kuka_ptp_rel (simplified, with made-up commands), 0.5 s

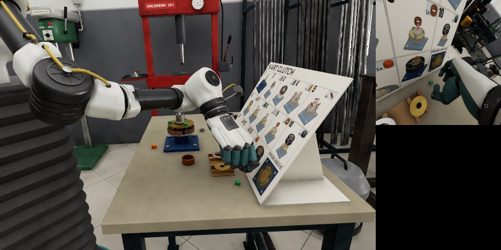R joints -5 49 84 14 -90 104, 306 -636 892, 0 1 -100, -26 -96 -1, 13, tips 18 27 106, 17 66 108, 7 43 74, -10 40 66, -22 39 59. Torso joints 443. Base. Camera -140 -889 1185, 70 64 -32, 66 -75 -5

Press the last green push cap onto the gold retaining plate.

PTP_REL {A1 2.11, A2 -2.49, A3 -3.69, A4 -2.58, A5 1.22, A6 -1.38}
GRIP(12.8)
